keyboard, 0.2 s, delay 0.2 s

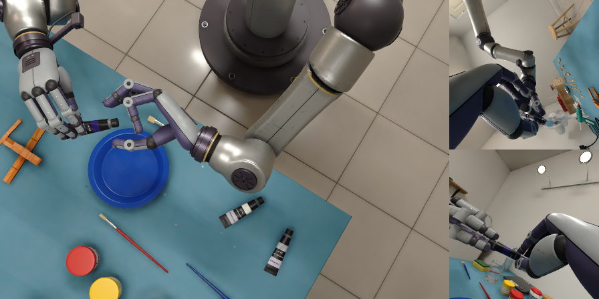R -261 745 167, 40 50 -77, 9 -86 -51, 2, tips 16 39 137, 23 59 138, 5 57 137, -12 54 133. L -191 749 174, -98 7 -17, 18 13 -98, 56, tips 16 -17 137, 26 -90 138, 5 -89 138, -11 -31 88. Camera 1683, 0 99 17, 100 0 0

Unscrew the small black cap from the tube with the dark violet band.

R> x2 L> k22 e2 l3 x27 thumb 0 -4 0 index -1 1 0 middle 0 1 0
